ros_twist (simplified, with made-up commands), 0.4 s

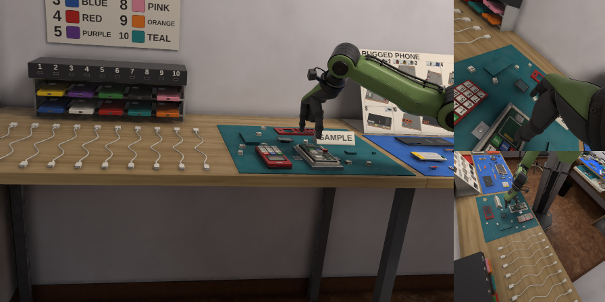R 437 -334 60, -4 5 -100, 67 -74 -7, 58, tips 15 -4 124, 15 94 127, 6 44 75, -10 40 66. Base. Camera 168 797 355, 39 -87 -31, -90 -43 7

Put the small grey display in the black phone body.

twist: {linear: {x: -0.011, y: -0.108, z: -0.005}, angular: {x: 0.00, y: 0.11, z: -0.66}}
gripper: {position: 0.034}
thumb: {thumb_x: 0.001, thumb_y: 0.038, thumb_z: -0.042}
index: {index_x: 0.000, index_y: -0.024, index_z: -0.034}
middle: {middle_x: 0.000, middle_y: 0.000, middle_z: 0.000}
ring: {ring_x: 0.000, ring_y: 0.000, ring_z: 0.000}
cmd_vel: {linear: {x: 0.000, y: 0.000}, angular: {z: 0.000}}
